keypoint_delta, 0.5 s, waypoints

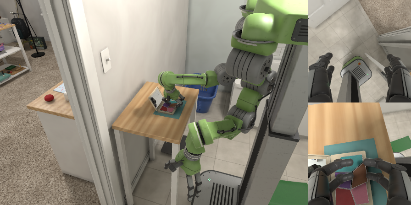R 104 777 1120, 22 89 40, 88 0 -47, 20, tips 18 -20 129, 18 16 128, -18 23 130, -18 -22 130. L 80 718 517, -20 98 4, -53 -14 84, 126, tips 18 74 147, 18 -74 147, -18 -74 147, -18 74 147. Base. Camera 1644, -2 57 82, 100 3 0

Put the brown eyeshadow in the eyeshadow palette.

R495501499496500503504500499t500500499i500500500m500494497r500506498 L500500500500500500500500500 B500500500
